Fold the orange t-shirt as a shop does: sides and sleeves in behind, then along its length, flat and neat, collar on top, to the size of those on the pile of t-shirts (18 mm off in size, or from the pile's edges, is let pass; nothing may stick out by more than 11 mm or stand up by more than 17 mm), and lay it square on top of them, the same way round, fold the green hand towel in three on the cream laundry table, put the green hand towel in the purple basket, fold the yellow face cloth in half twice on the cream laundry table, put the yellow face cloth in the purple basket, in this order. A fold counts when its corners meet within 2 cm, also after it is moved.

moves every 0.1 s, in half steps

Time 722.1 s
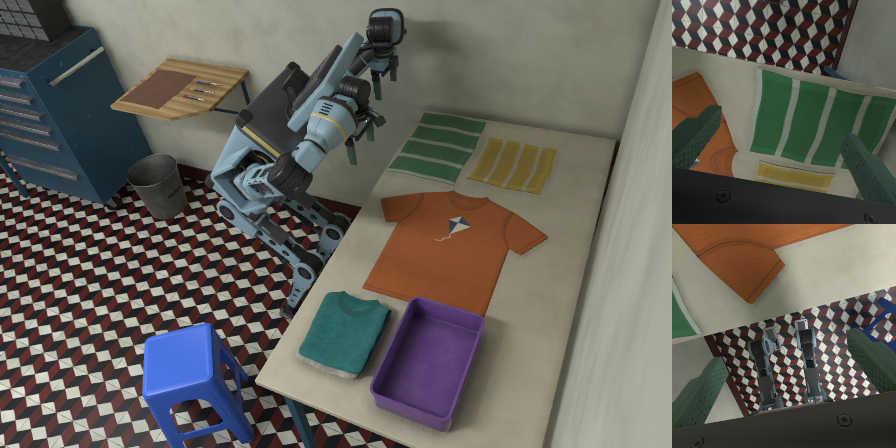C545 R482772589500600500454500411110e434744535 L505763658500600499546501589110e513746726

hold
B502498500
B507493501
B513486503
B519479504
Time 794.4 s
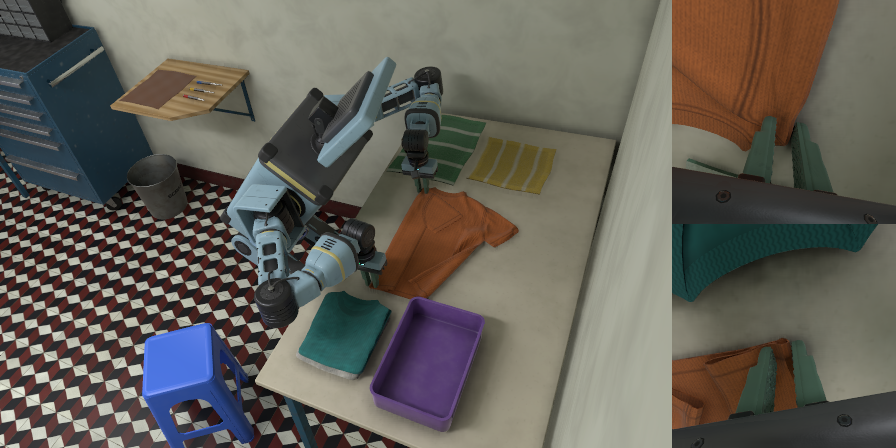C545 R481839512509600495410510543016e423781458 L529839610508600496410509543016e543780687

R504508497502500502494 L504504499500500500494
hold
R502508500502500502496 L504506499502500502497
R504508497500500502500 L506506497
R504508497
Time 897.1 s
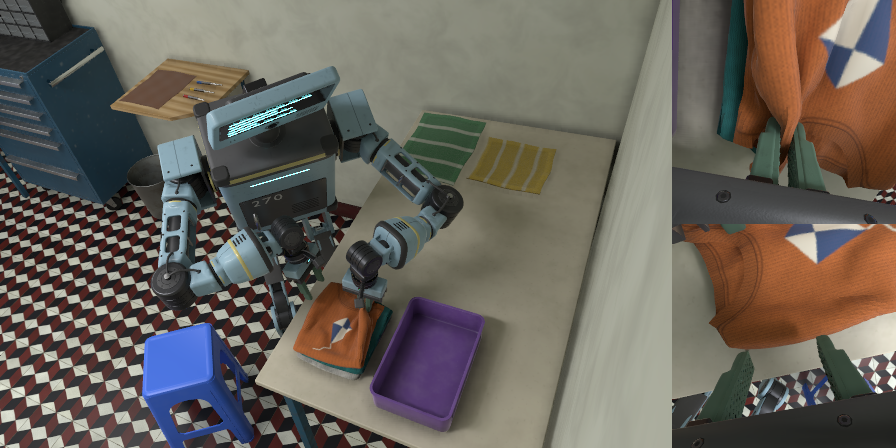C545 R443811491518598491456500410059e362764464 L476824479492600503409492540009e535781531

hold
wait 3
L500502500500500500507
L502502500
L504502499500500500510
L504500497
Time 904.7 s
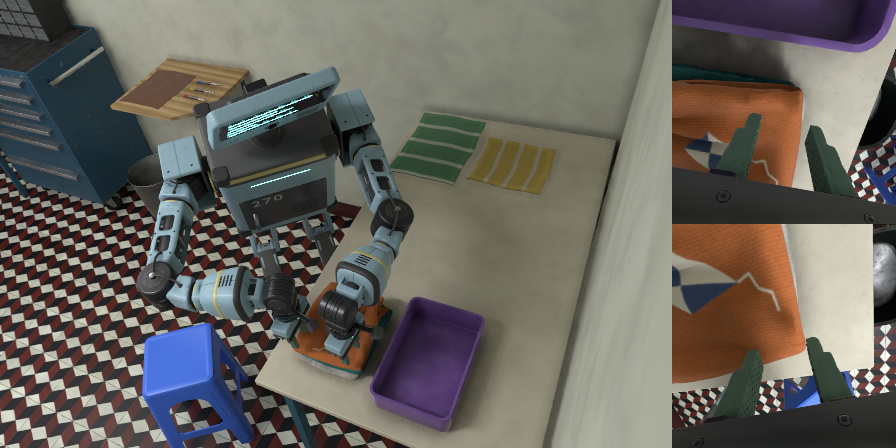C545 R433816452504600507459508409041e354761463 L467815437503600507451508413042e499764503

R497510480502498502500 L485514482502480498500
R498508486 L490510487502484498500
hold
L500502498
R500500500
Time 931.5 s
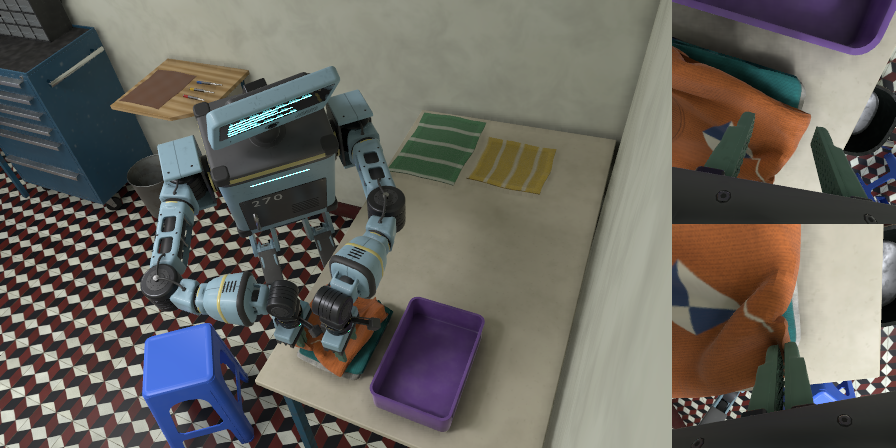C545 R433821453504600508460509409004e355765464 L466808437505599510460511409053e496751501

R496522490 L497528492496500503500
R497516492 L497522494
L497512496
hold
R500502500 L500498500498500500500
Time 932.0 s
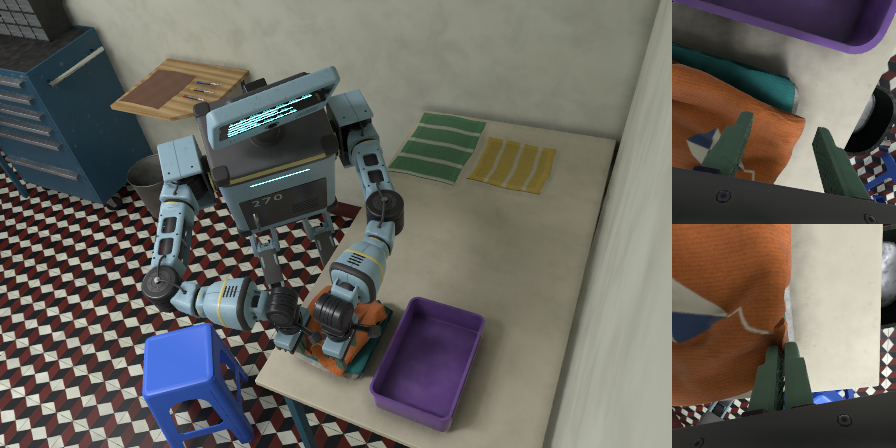C545 R433825451504600508460509409004e355766464 L466813436504600509460509409056e495754501

hold
L502500500
R500500500
R500500500500500500510
R500500500500500500504
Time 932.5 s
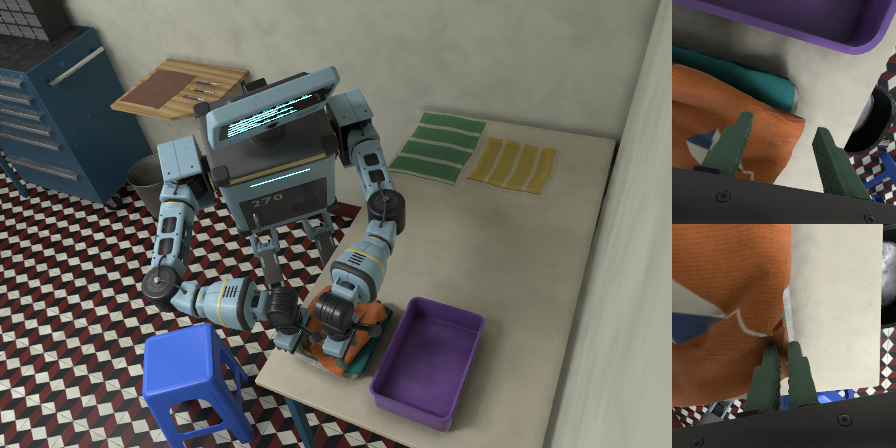C545 R433825451504600508460509409014e355766464 L466813436503600508460508409056e496754501

R500500500500500500510
R502498500
R502498500500500500524
R502494500
R500488500500500500513
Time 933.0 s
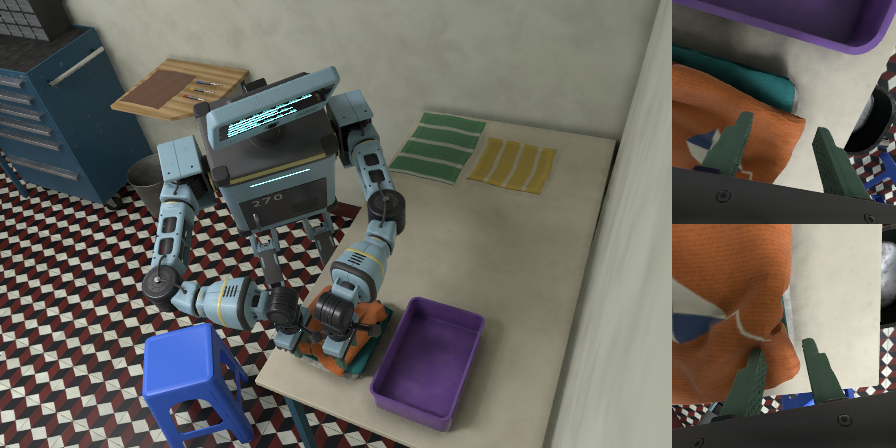C545 R433824451504600508460509409041e355766464 L466813436503600508460508409056e496754501

R500478498
R500472498500500500506
R500472498
R498478498
R498488500
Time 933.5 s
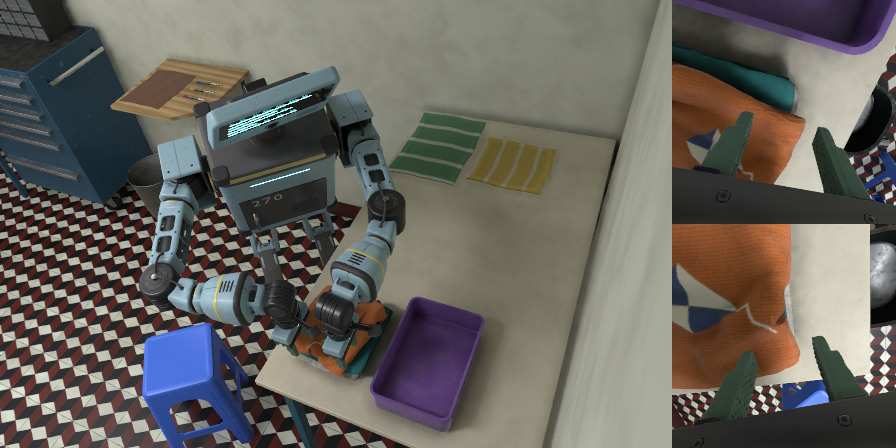C545 R433817451504600508460509409052e355763464 L466813436503600508460508409056e496754501

R500496500
hold
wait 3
R498502502 L494502499502500500500
R499504504 L488506500
R497508507 L482512499502500498500
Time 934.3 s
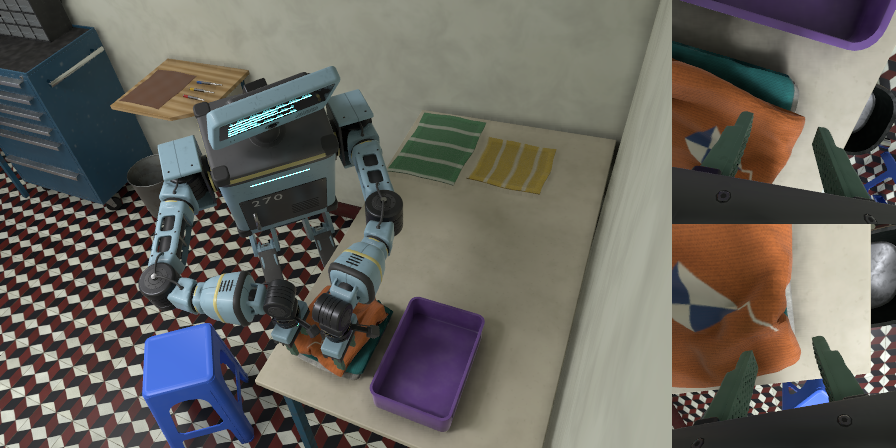C545 R433818451504600508460509409052e355763464 L464813436504600509460509409056e494754501

R497510507 L479516497504500497497
R497512507 L478520500
R497514507 L482522499504500497500
R499516504 L490524500504500497500
R500518502 L494526501504500499500
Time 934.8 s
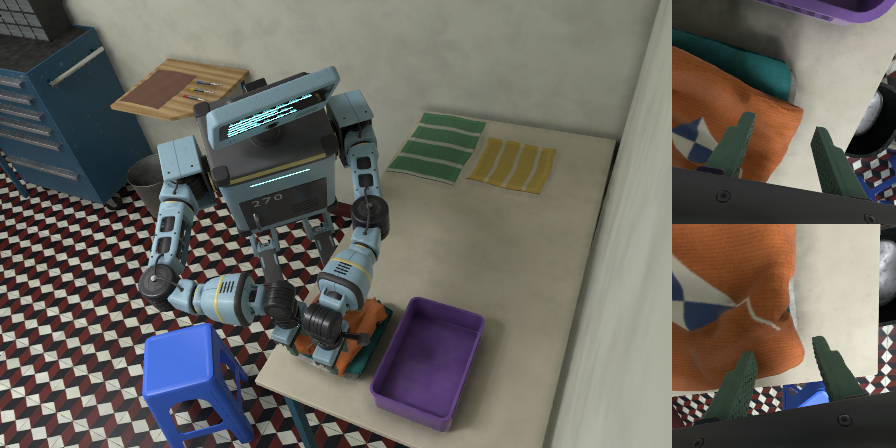C545 R432821453504600508460509409052e354765464 L459819435506599512460513409053e485757500

R500518500 L498528500
R500518500 L500530500
R500520500 L500530500
R500520500 L500526500
R500514500 L500520500
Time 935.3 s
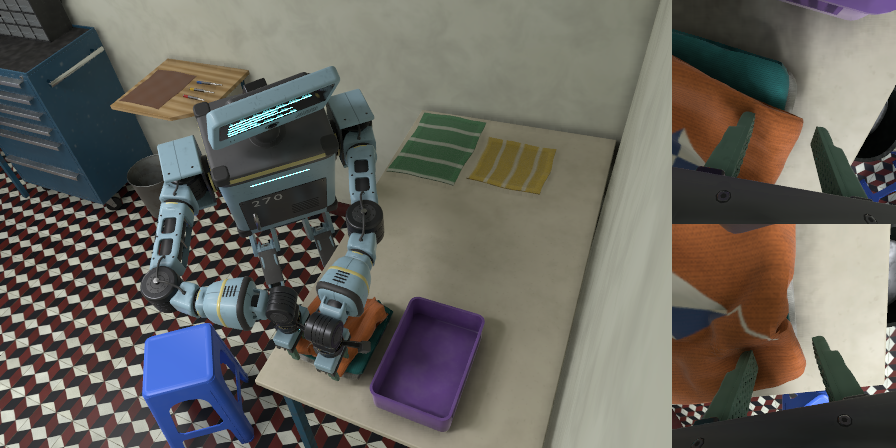C545 R432826453504600508460509409052e354767465 L459826435506599513460514409053e482761500

R500510500 L500516500
hold
hold
hold
L500504498
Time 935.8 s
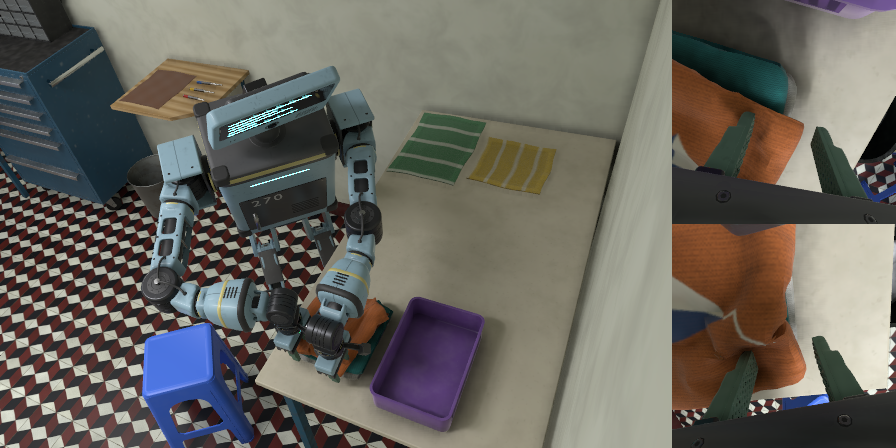C545 R432828453504600508460509409052e354768465 L459828435506599513460514409053e481761500

R500502500500500500495 L500502498500500500496
L500502500498500500500
R500500498500500502496 L500502500498500500491
R500500498
R500500498500500500495 L500502500498500500485
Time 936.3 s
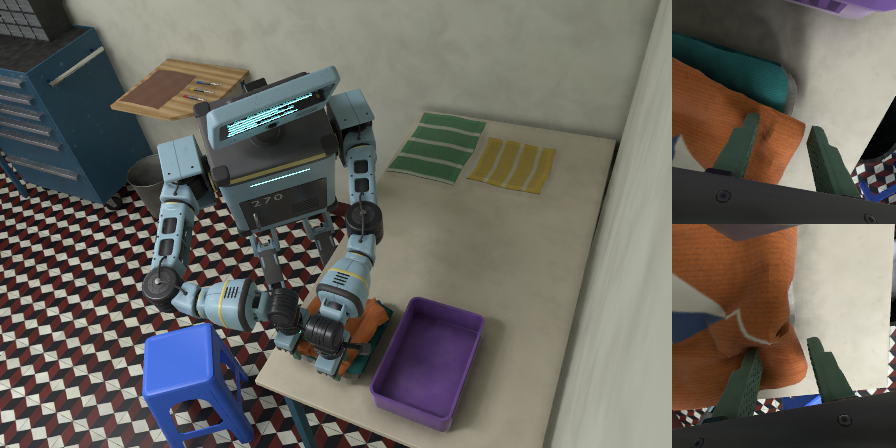C545 R432828453503600508460509409038e354768465 L459828436506599513460514409039e481761500

hold
R500500498498500500494 L500502498498500502495
L500502498
R500502498500500500495 L500502498498500500494
hold
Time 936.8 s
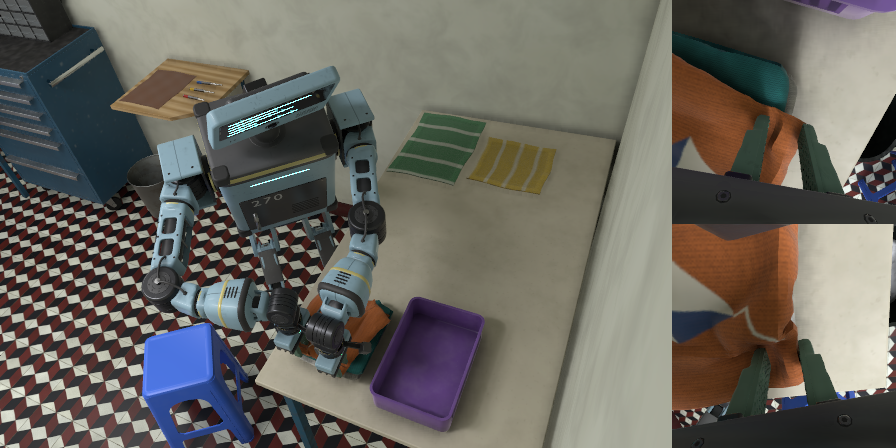C545 R432828453503600508460509409028e354768465 L459828436505599512460513409028e483761500

R500500498500500500495 L500502498498500500495
hold
R500500498500500500495 L502502500498498502494
hold
R500502498500500500495 L500502500498500500495
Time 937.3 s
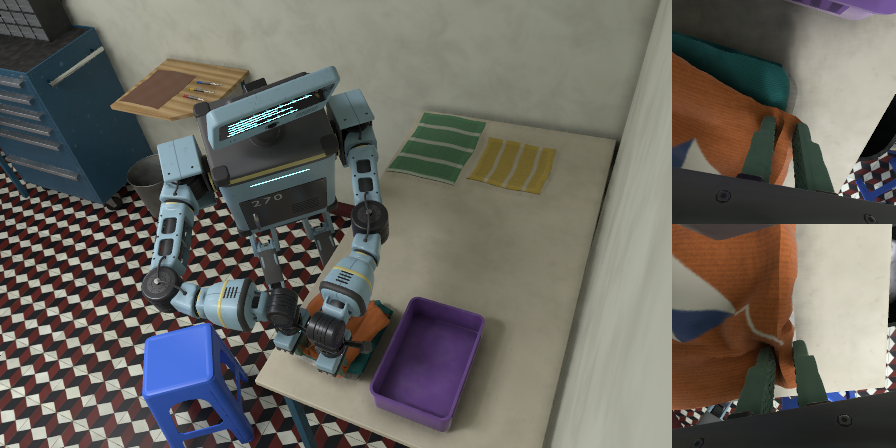C545 R432827452504600508460509409013e354768465 L460828436504599511460512409013e485761500

hold
L500502498498500500500
hold
hold
L500502500
R498502500500500500494 L500502500498500500495
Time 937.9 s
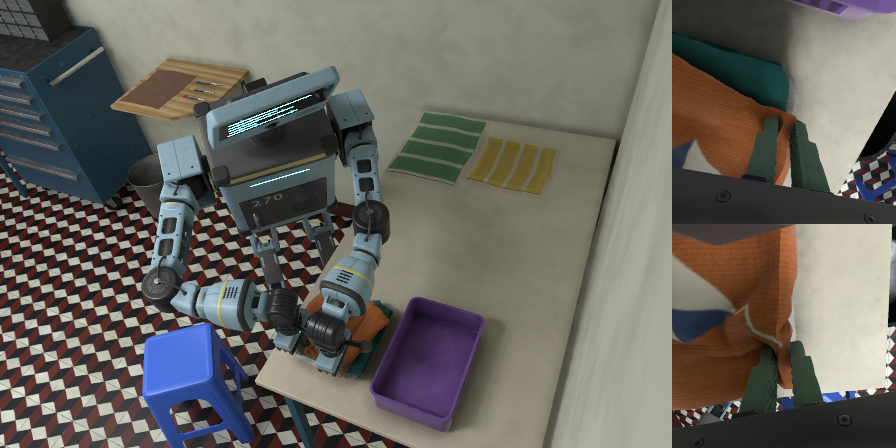C545 R432827452504600508460509409014e354768465 L459828436505599510460511409013e486761500

hold
R500502498
hold
hold
R500502500 L500502500500500500495
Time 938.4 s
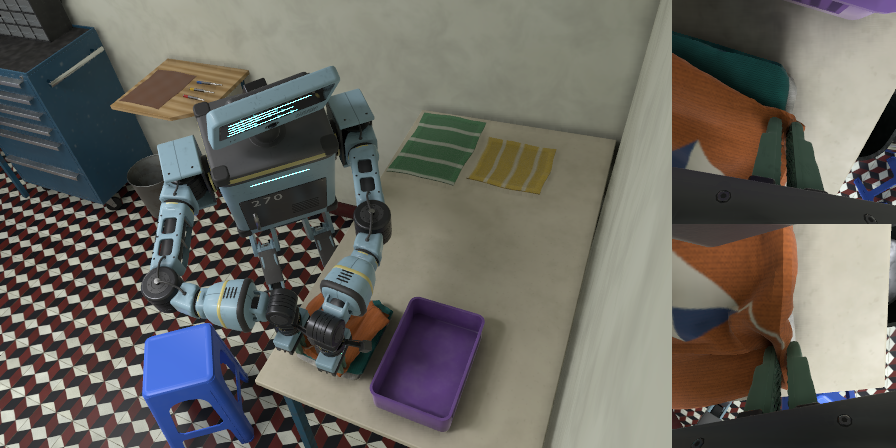C545 R432827452504600508460509409008e354768465 L459828436505599509460510409004e487761500

hold
hold
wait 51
R500494500500504500500 L502492500500502500500
R500484502500506500500 L504482501500506502500
R500472502500508500500 L507470505498510502500
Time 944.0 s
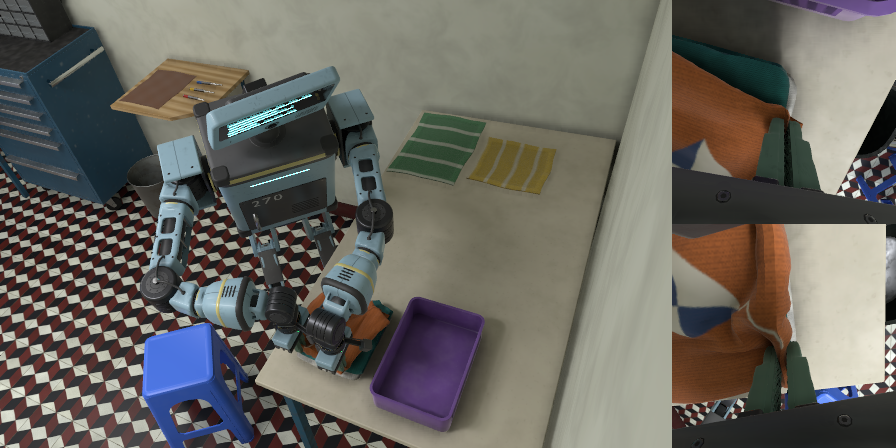C545 R432825453504600508457509410007e354767464 L460825436504599509457510410003e488760500

R501464504498510500500 L507462507496510501500
R501456506498508500500 L507452507496506501500
R504450510498504502500 L508448509496502503500
R504448512496500503500 L510448511
R506448513496500503500 L510448511498500502500
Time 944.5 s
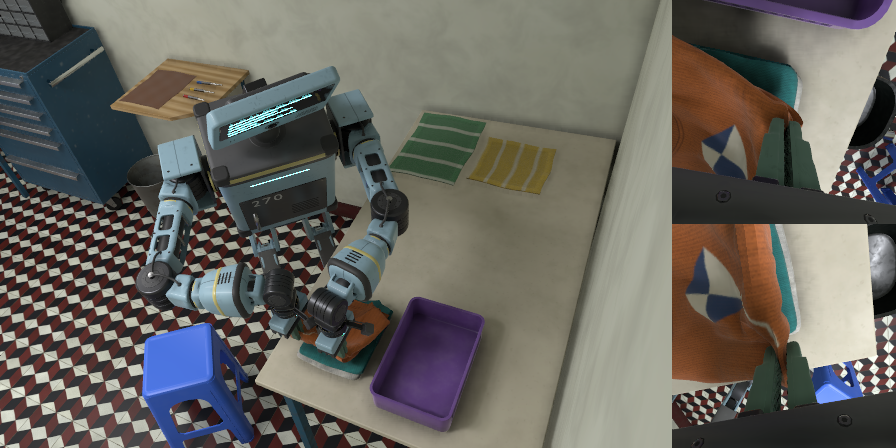C545 R432812455503600505453506412007e354761463 L462812438503600505454506412003e498754501

R506448513496500503500 L508448511496500503500
R506446513 L508446511
R506446513498500500500 L508448509498500502500
R506446511496500503500 L508448509498500502500
R506448511 L508448509498502500500
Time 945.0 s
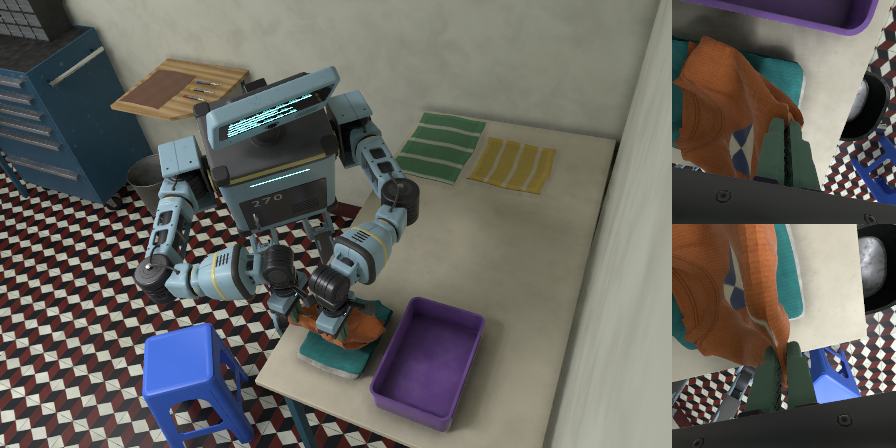C545 R434797458501600502453503412007e356754462 L464797441501600503453503412003e505747503

R506448509498500500500 L510446509498500500500
R506446509498500500500 L508446509498500502500
R508446509498500502500e508452499 L506448509498500502500
R507446507498500502500e508440501 L505448507498500500500
R505446503e509452503 L503446504498500500500
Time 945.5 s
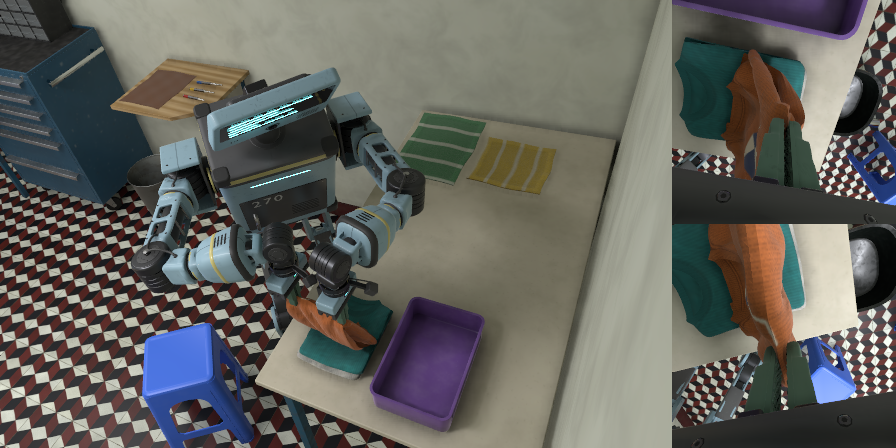C545 R436783460500600500453500412007e359743462 L466783443501600501453501412003e509741505

R502446500498500500500e509460505 L502444500496500501500
R502448500498500500500e505458505 L502448500
R502446498496500501500e505450507 L502446498496500503500
R500448498496500503500e505450507 L500450498
R499444496e504446512 L499444494496500503500e492486501
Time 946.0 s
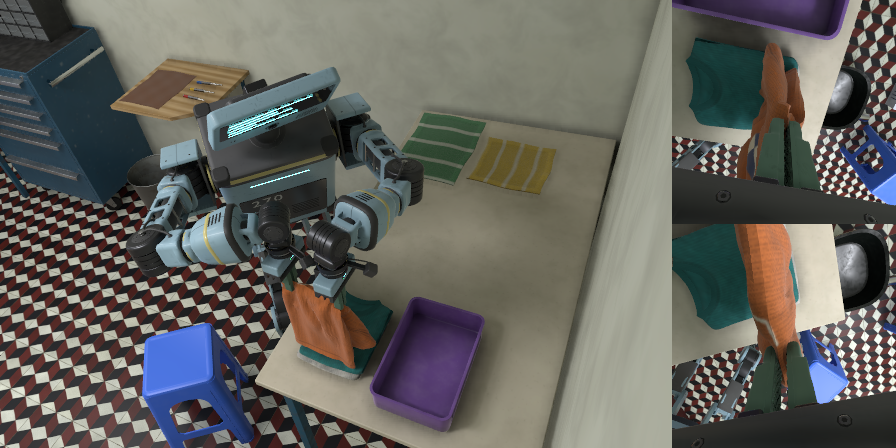C545 R436768460499600498453498412007e360730464 L466768443499600498454498411003e508733506

R497448494498500502500e504452512 L497448494e490468502
R499448494496500501500e502458512 L497448492496500501500
R499456494e506470509 L499456492
R497466494498500502500 L499470494e489476506
R497476494 L497476494498500502500e493478505
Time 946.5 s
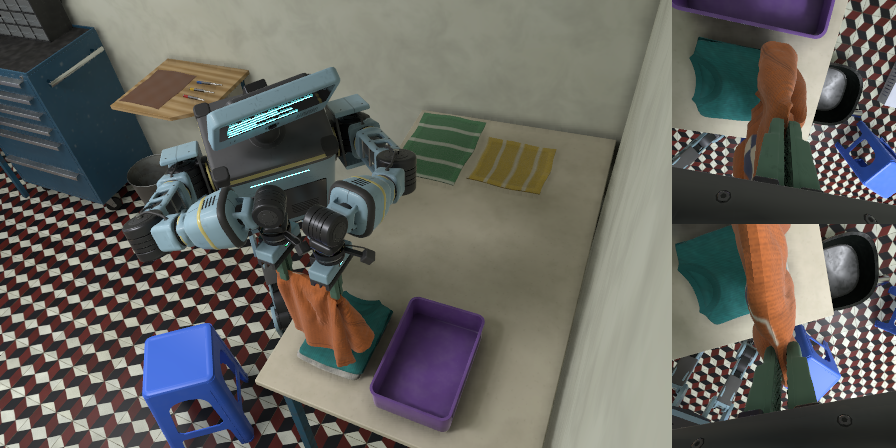C545 R436756458497600496453495412007e361720467 L466756441498600496454495412003e505725506

R499486496 Le496484503
L500498500
R500502500
hold
hold
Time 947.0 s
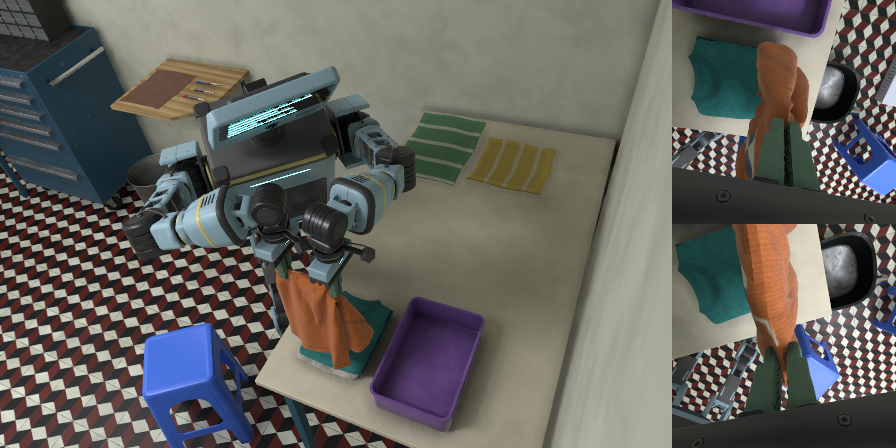C545 R435755458497600496453495412007e362719467 L466755441497600495454495412003e504723507

hold
hold
hold
hold
hold
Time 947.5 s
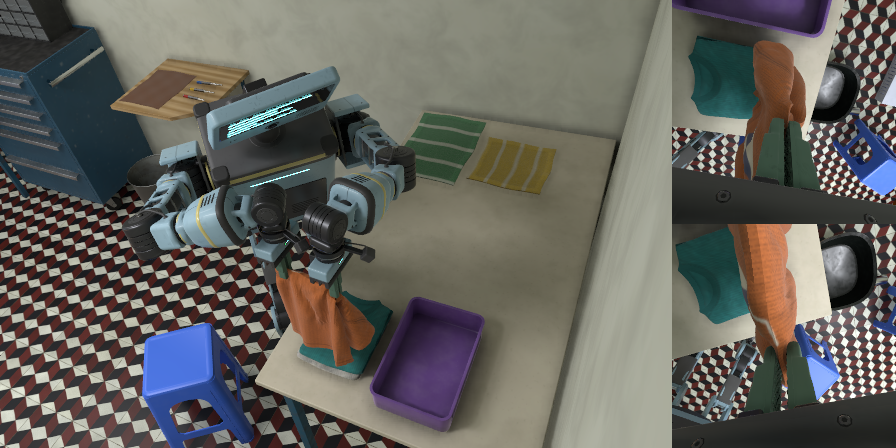C545 R435755458497600496453495412007e362719467 L466755441497600495454495412003e504723507

hold
hold
hold
hold
hold
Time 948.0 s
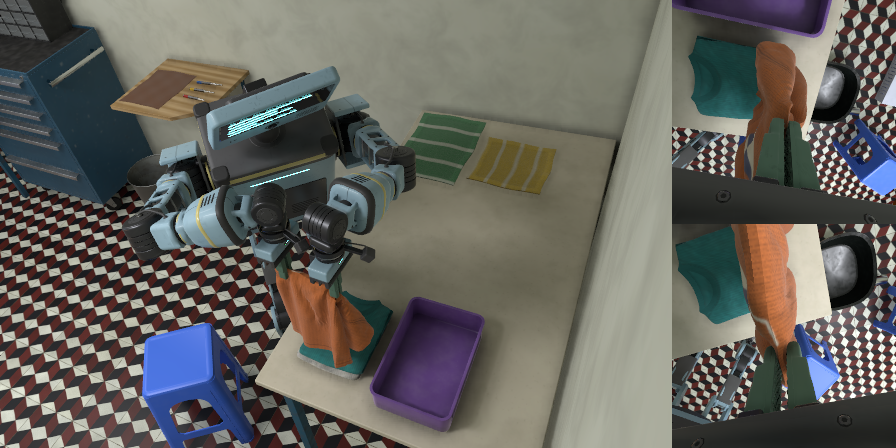C545 R435755458497600496453495412007e362719467 L466755441497600495454495412003e504723507

hold
hold
hold
hold
B498502500
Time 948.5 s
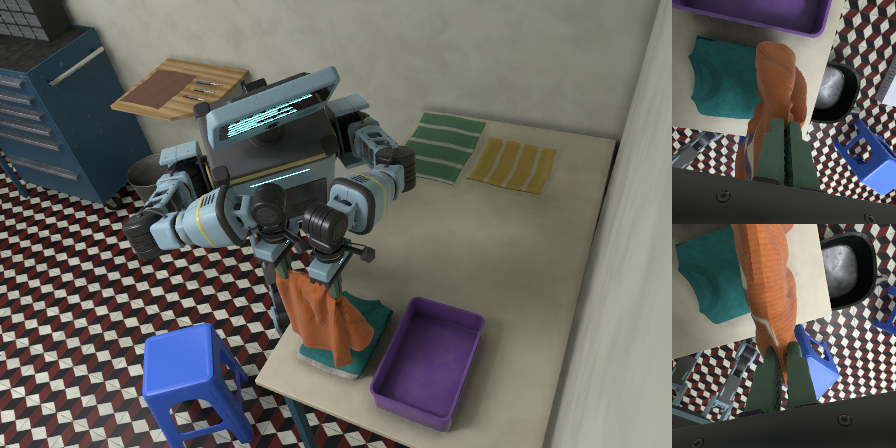C545 R435755458497600496453495412007e362719467 L466755441497600495454495412003e504723507

B494506500
B488512500
B481518500
B476523500
B472528500
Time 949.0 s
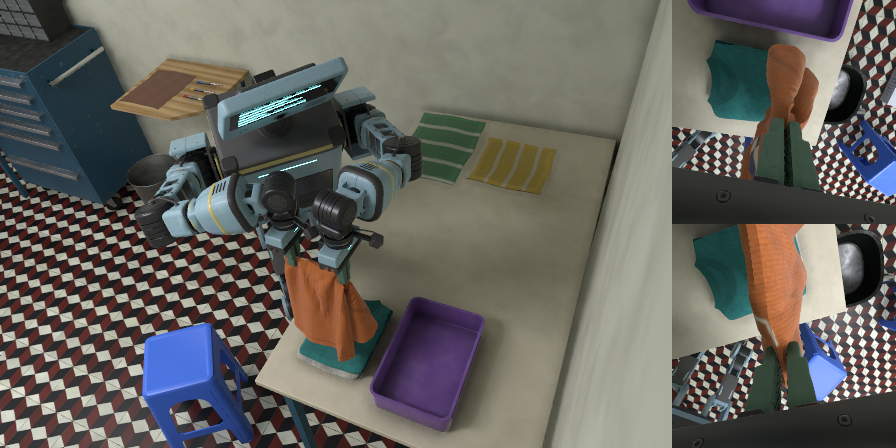C545 R441755469498600496453495412007e366719476 L471755452497600495454495412003e509723516

B468531499
B465534499
L500498502 B464535500
B464535500
B465534500
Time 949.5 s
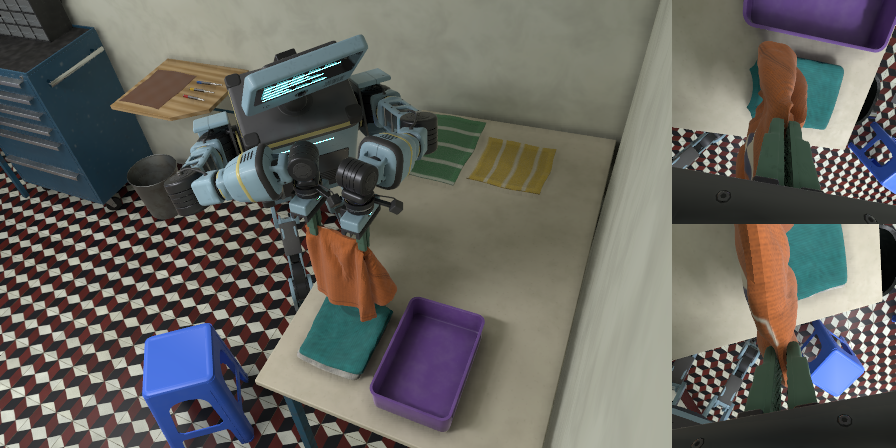C545 R454755493497600496453495412007e378719500 L484755476497600495453494412003e521723539

B467532499
B470529499
B474525500
B479521500
B484516500
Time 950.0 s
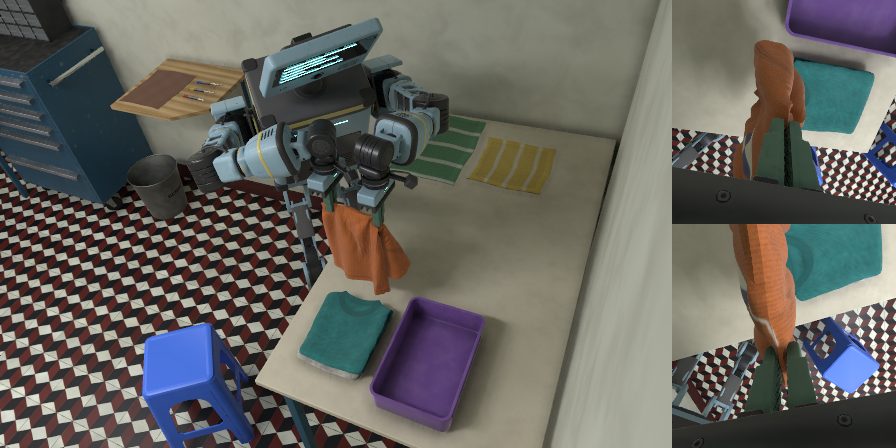C545 R463755511497600495453495412007e388719519 L493755494497600495453494412003e531723559

B490509500
hold
hold
hold
hold
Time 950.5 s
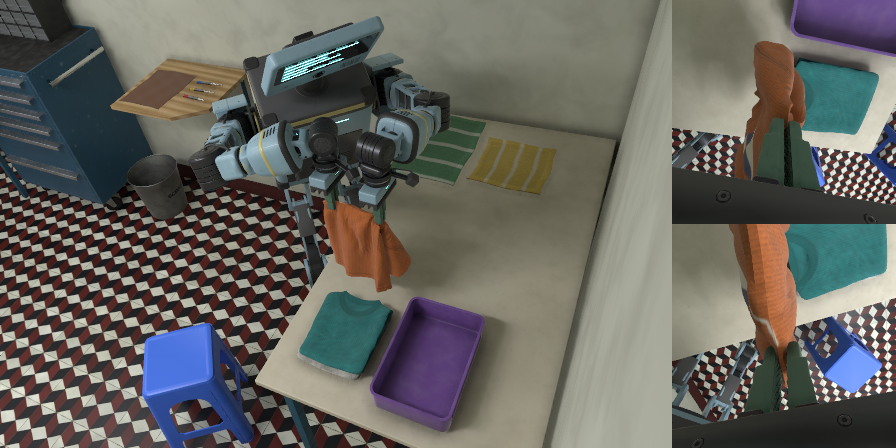C545 R463755512497600496453495412007e390719522 L493755495497600495453495412003e532723561

hold
hold
hold
hold
hold
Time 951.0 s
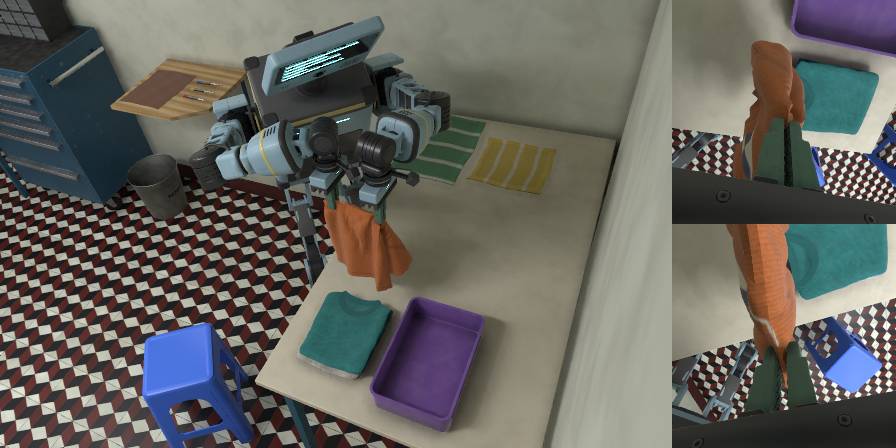C545 R463755513497600496453495412007e390719522 L494755496497600495453495412003e532723562

hold
hold
R500512498 L500512498
R499526496 L497526496
R497540494 L499540496
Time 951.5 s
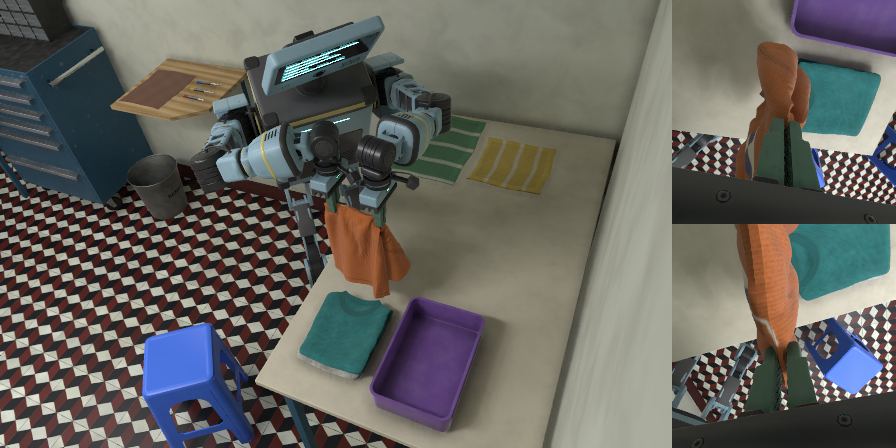C545 R463759513497600496453495412007e389721522 L493759495497600495453495412003e533724561

R499548494 L499548496
R499556496 L499556496
R500560498 L500560498
R502560502 L500558500
R503554504498500500500 L503554504498500500500
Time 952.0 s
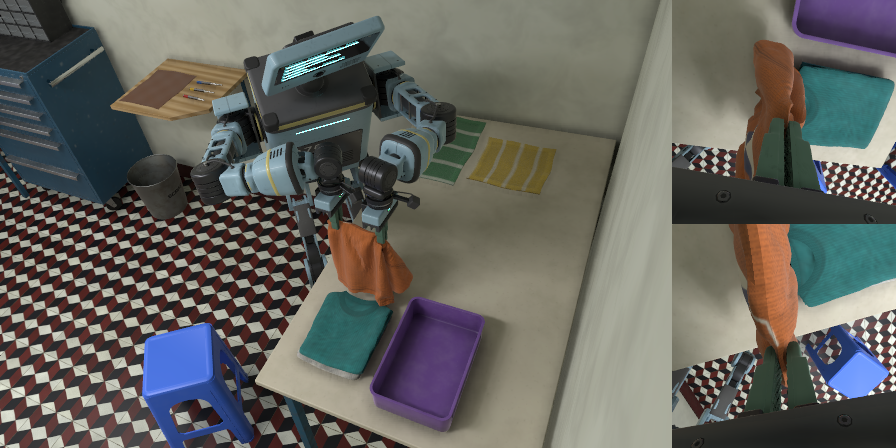C545 R463775512497600496453495412007e388729519 L493774495497600495453494412003e536732561

R506550511496500501500 L506552511496500501500
R511548518496500501500 L511548518496500503500
R517546528496500503500e514514498 L517546528496500503500
R520546535e520512499 L520544535
R523544543496500503500e528512499 L523544543498500502500
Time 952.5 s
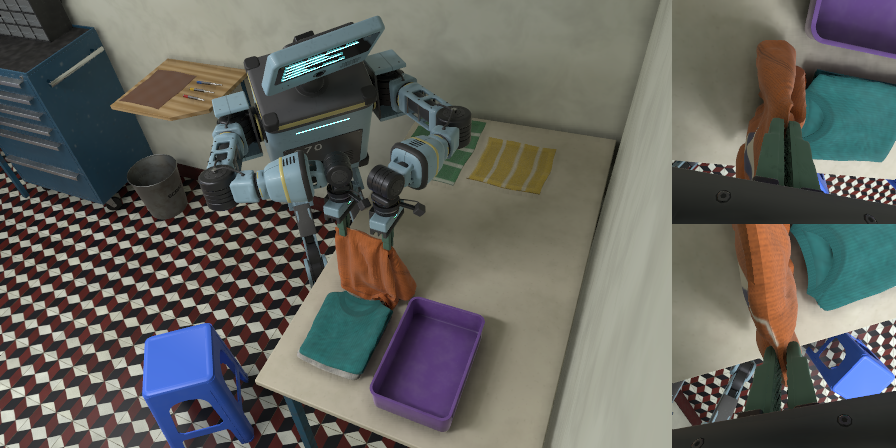C545 R467788519496600492453491412007e391734519 L497787502496600492453491412003e547739564

R526542546 L526542546496500503500
R526542550496500503500 L528542550
R528540550 L529538552496500503500
R529542552498500500500 L529542552
R528540550496500501500 L528542550498500502500
